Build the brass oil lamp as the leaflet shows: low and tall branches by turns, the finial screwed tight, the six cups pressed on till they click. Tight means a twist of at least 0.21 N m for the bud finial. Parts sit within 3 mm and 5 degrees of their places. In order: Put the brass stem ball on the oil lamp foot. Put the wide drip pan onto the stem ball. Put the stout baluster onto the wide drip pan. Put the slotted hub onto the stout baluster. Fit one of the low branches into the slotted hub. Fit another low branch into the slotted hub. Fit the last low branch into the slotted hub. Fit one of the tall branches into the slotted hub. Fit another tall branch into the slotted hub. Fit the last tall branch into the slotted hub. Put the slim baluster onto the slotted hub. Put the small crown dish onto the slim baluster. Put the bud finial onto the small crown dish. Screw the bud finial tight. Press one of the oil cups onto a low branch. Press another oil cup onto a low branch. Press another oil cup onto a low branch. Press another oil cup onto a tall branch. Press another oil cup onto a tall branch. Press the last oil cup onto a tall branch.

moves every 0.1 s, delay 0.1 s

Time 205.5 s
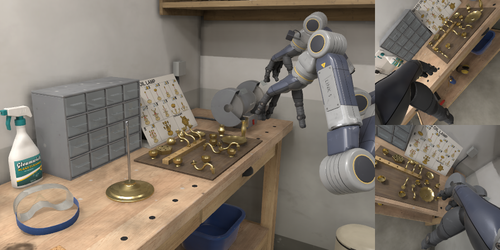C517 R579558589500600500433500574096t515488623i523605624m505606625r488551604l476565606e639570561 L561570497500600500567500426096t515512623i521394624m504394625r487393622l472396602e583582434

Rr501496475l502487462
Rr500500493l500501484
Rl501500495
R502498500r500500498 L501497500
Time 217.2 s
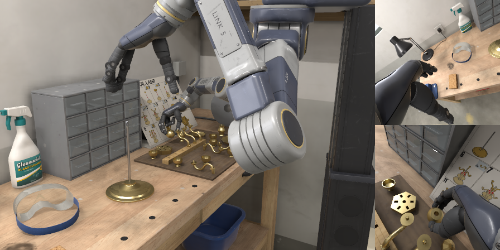C517 R474616631498592461400500505028t515524624i524566625m506569625r490540558l479539553e533567582 L475534424500600500596500473096t515512623i521394624m504394625r487393622l472396602e527547382

R490461457m500488495r499501499
R490467449l500501499e497514462
R490472445r500501499e500514462
R490475444e504513465
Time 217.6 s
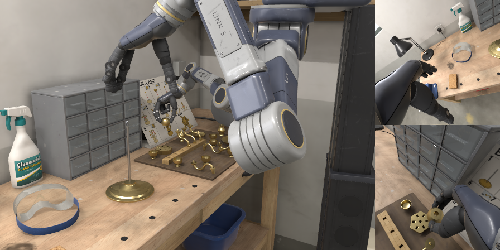C517 R469600611498592461400500505028t515524624i524566625m506569625r490541557l478541552e532574565 L475534424500600500596500473096t515512623i521394624m504394625r487393622l472396602e527547382

R490476443
R490476443r499501499l500501500
R489477444
R488477444
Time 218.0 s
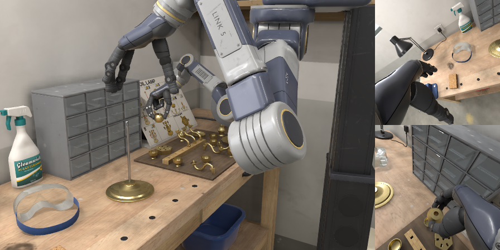C517 R465590585498592461400500505028t515524624i524566625m506569625r490542556l478541551e536578553 L475535424500600500596500473096t515512623i521394624m504394625r487393622l472396602e527547382

R487477444
R487477444500501500500
R487477444
R486477444499500500500e494495481
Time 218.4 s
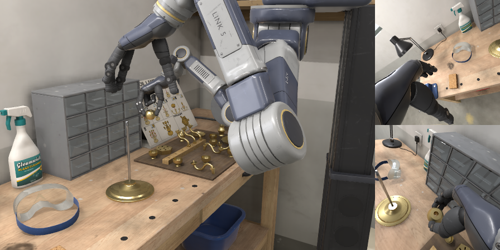C517 R459580560498592462400500506028t515524624i524566625m506569625r489543556l478542551e537579545 L475535424500600500596500473096t515512623i521394624m504394625r487393622l472396602e527547382

R485477445e490493480
R485477445
R486478447
R487481451
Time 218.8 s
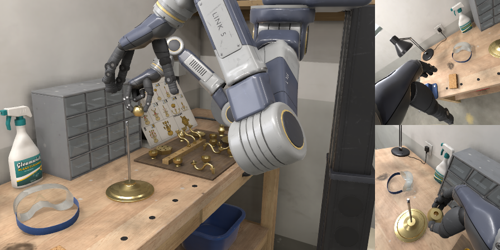C517 R452571535498592461400500505028t515524624i524566625m506569625r489543556l478542551e533575536 L475535424500600500596500473096t515512623i521394624m504394625r487393622l472396602e527547382

R491491464
R496502479t503525492r500501500
R499507492
R501507499
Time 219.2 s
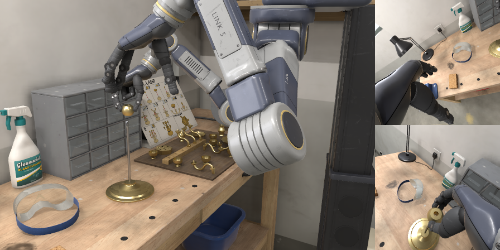C517 R448569521498592461400500505028t515525624i524566625m506569625r489543556l478542551e532575533 L475535424500600500596500473096t515512623i521394624m504394625r487393622l472396602e527547382

R502504502
hold
hold
hold
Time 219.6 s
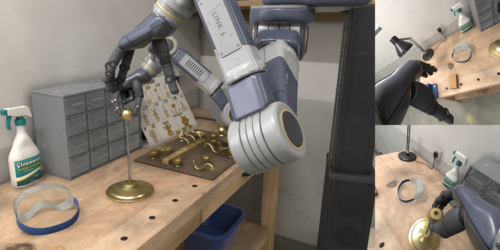C517 R448571521498592461400500505028t515525624i524566625m506569625r490543556l478542551e533575533 L475535424500600500596500473096t515512623i521394624m504394625r487393622l472396602e527547382

hold
hold
R502498502
hold
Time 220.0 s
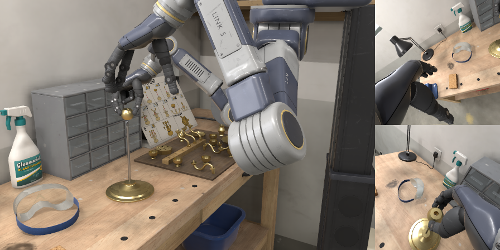C517 R448571521498592461400500505028t515525624i524566625m506569625r490543556l478542551e533575533 L475535424500600500596500473096t515512623i521394624m504394625r487393622l472396602e527547382

hold
hold
R501500500499500498500
R500501500497500493500
R499502501496500493500
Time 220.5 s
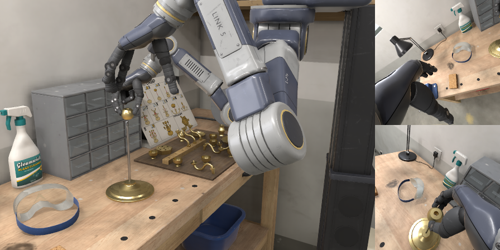C517 R448571521501592460400503505028t515525624i524566625m506569625r490543556l478542551e531574533 L475535424500600500596500473096t515512623i521394624m504394625r487393622l472396602e527547382

R499503501497500496500
R501504501
R502503501
R502503501
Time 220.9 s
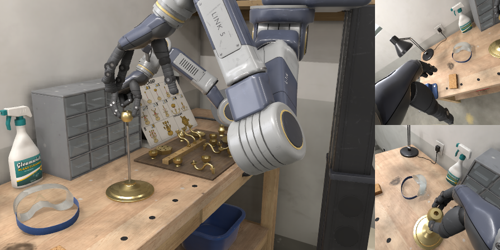C517 R448573521506590457401509505028t515525624i524567625m506569625r490543556l478542551e531573533 L475535424500600500596500473096t515512623i521394624m504394625r487393622l472396602e527547382

R502503501
R502502501
hold
hold
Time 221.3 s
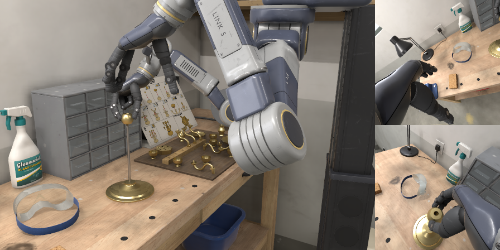C517 R448574521506590457401509505028t515525624i524567625m506569625r490543556l478542551e531574533 L475535424500600500596500473096t515512623i521394624m504394625r487393622l472396602e527547382

hold
R501508501
R501519501
R502528501
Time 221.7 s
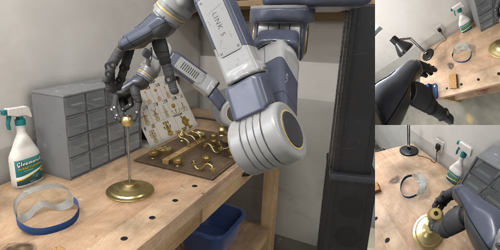C517 R448579521506590457401509505028t515525624i524567625m506569625r490543556l478542551e534575534 L475535424500600500596500473096t515512623i521394624m504394625r487393622l472396602e527547382

R502533501
R501536501
R501537501
R502536501
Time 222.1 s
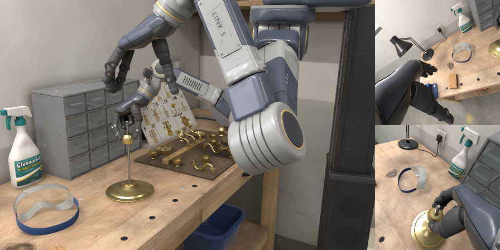C517 R448594521506590457401509505028t516525624i524567625m506569625r490543556l478542551e541580536 L475535424500600500596500473096t515512623i521394624m504394625r487393622l472396602e527547382

R502536501
R501537501
R501537501
R502536501
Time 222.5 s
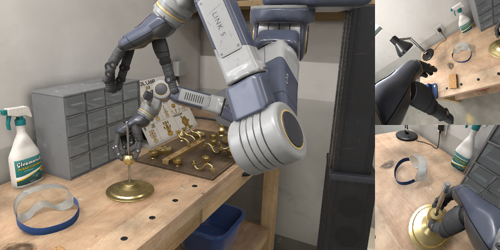C517 R448611521506590457401509505028t516525624i524567625m506569625r490543556l478542551e546582538 L475535424500600500596500473096t515512623i521394624m504394625r487393622l472396602e527547382

R502533501e506502498
R502524501
R501514501
R501506501
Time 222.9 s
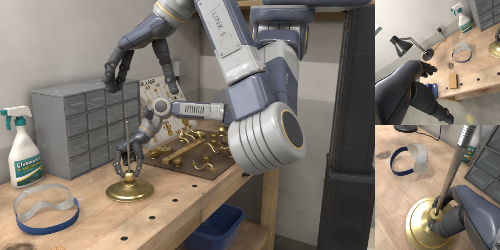C517 R448623521506590457401509505028t516525624i524567625m506569625r490543556l478542551e548583537 L475535424500600500596500473096t515512623i521394624m504394625r487393622l472396602e527547382

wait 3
R501501501t501512497i499494499m500494498
Rt500501500i500500501m500499500
Rt500499500i500502500m500502500
Rt500498500i500503500m500503500
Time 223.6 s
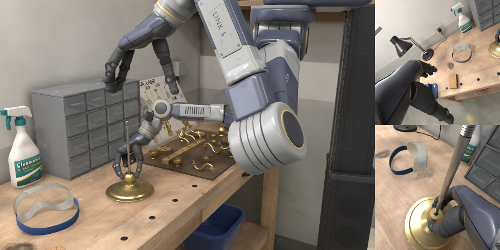C517 R448623521506590457401509505031t516523624i525568626m506570625r490543556l478542551e548583537 L475535424500600500596500473096t515512623i521394624m504394625r487393622l472396602e527547382

Rt500497500i500504499m500504500
R501499501t499493500i500509500m500508500r500499502l500499501
R501493503t499490500i499511500r500498505l501498505
R501485507t499493500i499508500m500506500r500499504l500499503
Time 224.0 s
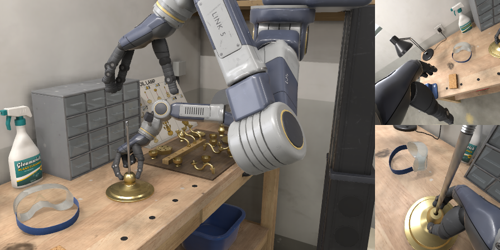C517 R448623521506590457401509505045t516517624i524577626m506577625r490542558l478541553e548583537 L475535424500600500596500473096t515512623i521394624m504394625r487393622l472396602e527547382

R500479510t500497500i499503500r501497504l501498504
R500476511r501498504l501498503
R500480510
R500487507r500500502l500500502
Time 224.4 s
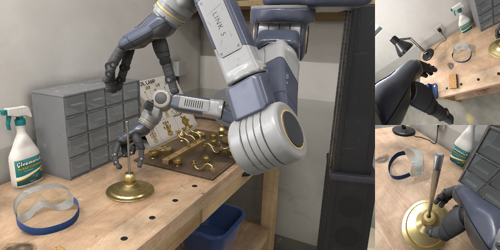C517 R447614525506590457401509505051t515513624i523580626m506580625r491539563l479538557e546582538 L475535424500600500596500473096t515512623i521394624m504394625r487393622l472396602e527547382

R501494503r499500502
Rl500500501
Rl500500501
Rr500501501
R501498501t500504500i500496500m500496500
R502493502t500512500i500488500m500488500
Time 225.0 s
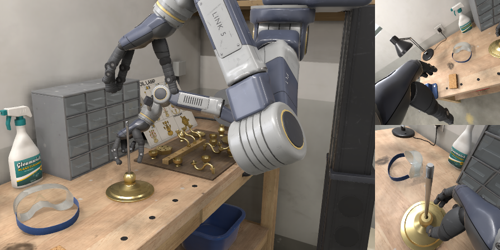C517 R447612526506590457401509505051t515514624i523580626m506580625r490540566l478539559e545582538 L475535424500600500596500473096t515512623i521394624m504394625r487393622l472396602e527547382

R504485504i500488500
R507474508t500504500i500498500m500499500
R510464512t500511498i500495499m500496499r500500498l501501499
R514455516501501499500t499500500i500498500m500500501r500500501l501500501
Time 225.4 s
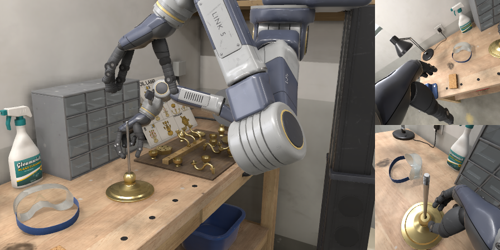C517 R449604528506590457401509505032t516523624i523570626m506571625r490540566l478539559e544582538 L475535424500600500596500473096t515512623i521394624m504394625r487393622l472396602e527547382

R517449519501503499500t500508498i500492499m500494499r500500499l501500500
R520449524502505499500t500498501i500499500m500498501r500500501l500500501
R525454530503506499500i500501500m500499500
R530462536503507499500
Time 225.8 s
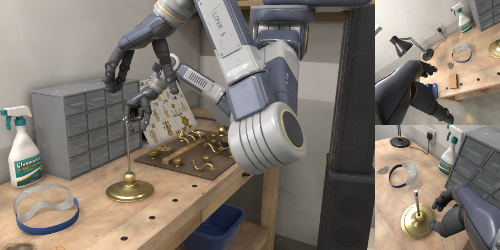C517 R456583538504591459401509511023t515528624i524565625m506567625r490540566l479539559e539580539 L475535424500600500596500473096t515512623i521394624m504394625r487393622l472396602e527547382

R534471541503507498500
R537481544504507498500
R539488546504508498500e499500509
R540494547504509498500
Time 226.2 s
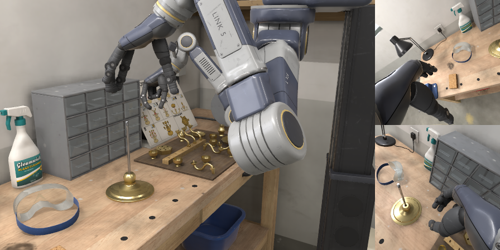C517 R470571556500593464403509523026t515526625i524567625m506568625r490540566l479539560e538579543 L475535424500600500596500473096t515512623i521394624m504394625r487393622l472396602e527547382

R538499546504508497500
R532501539503507497500
R525501531503506498500e509504519
R521502527503505499500e519507530
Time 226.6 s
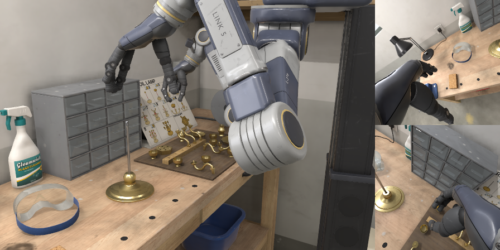C517 R484571574499595469407511536026t515526625i524567625m506568625r490540566l479539560e541581550 L475535424500600500596500473096t515512623i521394624m504394625r487393622l472396602e527547382

R524504529502505498500e525507533
R531505537502507498500e526505530
R536506545503509498500e523504523
R537508548504510497500e516502514
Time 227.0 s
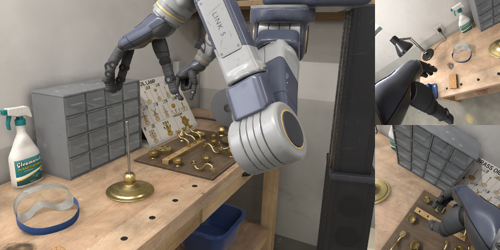C517 R496572589499596473411511545026t515526625i524567625m506568625r490540566l479539560e551583563 L475535424500600500596500473096t515512623i521394624m504394625r487393622l472396602e527547382

R537510547504510497500
R536511547504510497500
R536512547504510496500
R536512547504509496500
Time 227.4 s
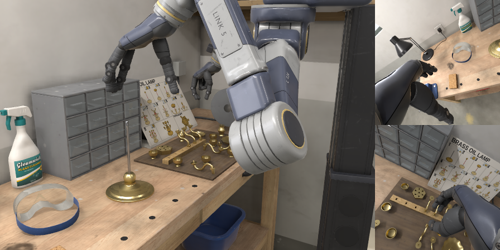C517 R511577610499598478420512558026t515526625i524567625m506568625r490540566l479539560e555583566 L475535424500600500596500473096t515512623i521394624m504394625r487393622l472396602e527547382

R535514546504509497500
R535517546503510497500
R534520545503509496500
R532525543503509496500
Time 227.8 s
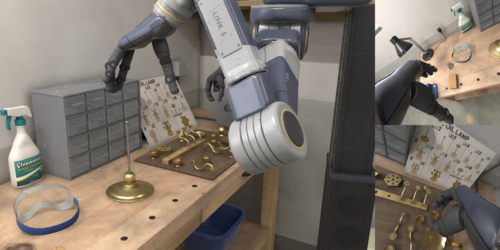C517 R526584631501598483430513570026t515526625i524567625m506568625r490540566l479539560e557583571 L475535424500600500596500473096t515512623i521394624m504394625r487393622l472396602e527547382

R529531539503509497500
R525540533503508497500
R518547524503508496500
R509552511503507497500
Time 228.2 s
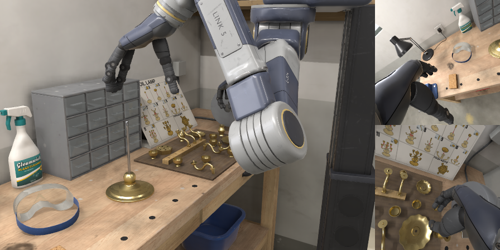C517 R537600648505599485439514578026t515526625i524567625m506568625r490540566l479539560e560583570 L475534424500600500596500473096t515512623i521394624m504394625r487393622l472396602e527547382

R503550502503506497500
R501539499502505498500
R499527499501503499500
R500517499
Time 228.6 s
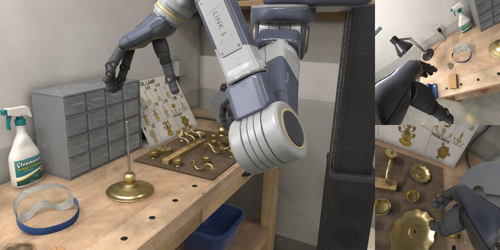C517 R539619649507599487447515583026t515526625i524567625m506568625r490540566l479539560e563586563 L475535424500600500596500473096t515512623i521394624m504394625r487393622l472396602e527547382

R500509499501501500500
hold
R501501500
hold
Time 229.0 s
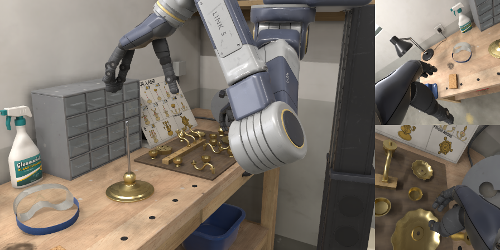C517 R539622649507599488448514584026t515526625i524567625m506568625r490540566l479539560e563586561 L475534424500600500596500473096t515512623i521394624m504394625r487393622l472396602e527547382

hold
hold
hold
R500500499
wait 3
R500506500
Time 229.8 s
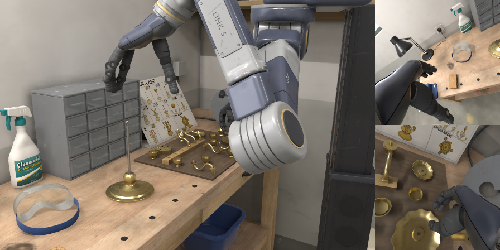C517 R539622649507599488448514584026t515526625i524567625m506568625r490540566l479539560e563586561 L475535424500600500596500473096t515512623i521394624m504394625r487393622l472396602e527547382

R500512499
R500515499
R500515500
R501513500
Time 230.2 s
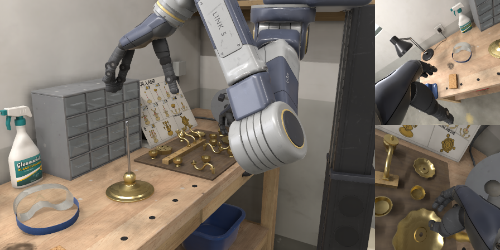C517 R538628649507599488448514584026t515526625i524567625m506568625r490540566l479539560e564586560 L475535424500600500596500473096t515512623i521394624m504394625r487393622l472396602e527547382

R501510500
hold
R501501499
hold
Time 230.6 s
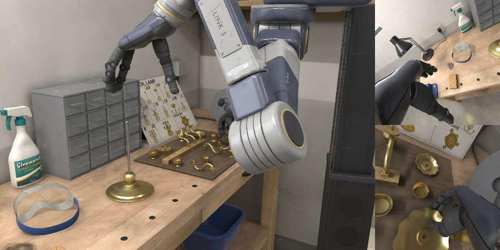C517 R538631649507599488448514584026t515526625i524567625m506568625r490540566l479539560e564586559 L475534424500600500596500473096t515512623i521394624m504394625r487393622l472396602e527547382

hold
R501500500t500505500i500496500m500496500
Rt500506500i500495500m500495500
Ri500495500m500495500
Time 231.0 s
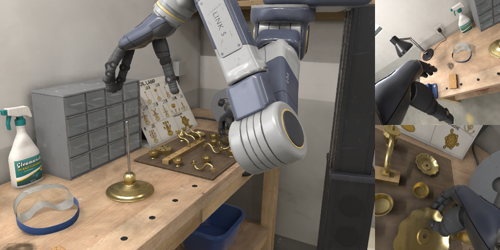C517 R538631649507599488448514584020t515530625i524564625m506565625r490540566l479539560e564586559 L475535424500600500596500473096t515512623i521394624m504394625r487393622l472396602e527547382

Rt500505500i500495500m500495500
Rt500505500i500495500m500495500
Rt500505500i500495500m500495500
Rt500505500i500494500m500495500
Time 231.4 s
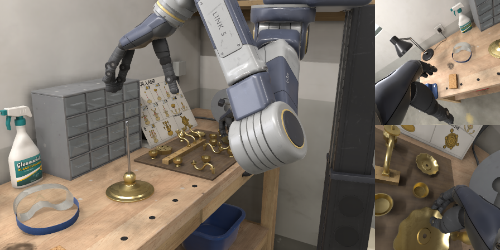C517 R538631649507599488448514584008t515535625i524558626m506559625r490540566l479539560e564586559 L475535424500600500596500473096t515512623i521394624m504394625r487393622l472396602e527547382

Rt500505500i500494500m500495500
Rt500505500i500499500m500494500
R501500500t500508497i499495498m500496498
Rt502524489i497487494m499490493r500500497l500500498
Rt505537479i496480491m498483489l501500497
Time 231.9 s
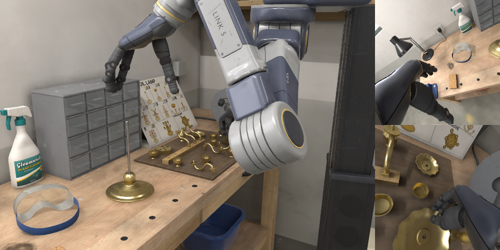C517 R538631649507599488448514584002t515539625i524556626m507555626r490540566l479539560e564586560 L475535424500600500596500473096t515512623i521394624m504394625r487393622l472396602e527547382

Rt506539477i495479490m498481488r500500497
Rt506537478i497478489m498480488r500500497l501501497
Ri500477489r500500497
Ri496478489l500500498
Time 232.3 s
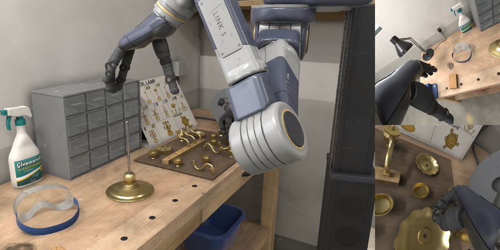C517 R538631649508599487448515584000t515542623i523555625m506555625r490540562l479540556e564586560 L475535424500600500596500473096t515512623i521394624m504394625r487393622l472396602e527547382

R501502501501499500500t506535479r500500497l500500498
hold
Rr500501497l500501498
R501501501
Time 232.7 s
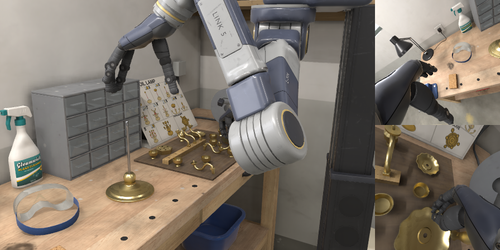C517 R538631649509599487448515584000t515543623i524554625m506555625r490540559l479540553e564586560 L475535424500600500596500473096t515512623i521394624m504394625r487393622l472396602e527547382

hold
Rm498480487r500501498l500501498
hold
R501500501
R501494501r499502499
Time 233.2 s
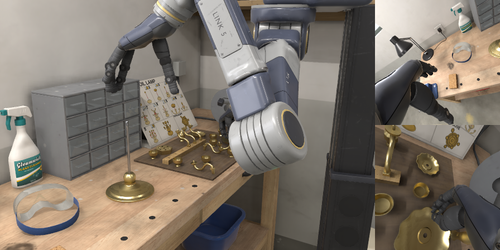C517 R538631649509599487448515584000t515543623i524554625m507555625r490542556l478541551e564586560 L475535424500600500596500473096t515512623i521394624m504394625r487393622l472396602e527547382

R501486501
R501475501
R501464501
R501456500
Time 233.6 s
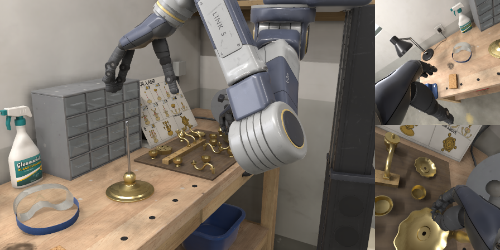C517 R538623649508599488447514584000t515543623i524553625m507554624r490543556l478541551e563586562 L475534424500600500596500473096t515512623i521394624m504394625r487393622l472396602e527547382

R502451500
R505445499i495482491m498482489
R510441498
R514439498
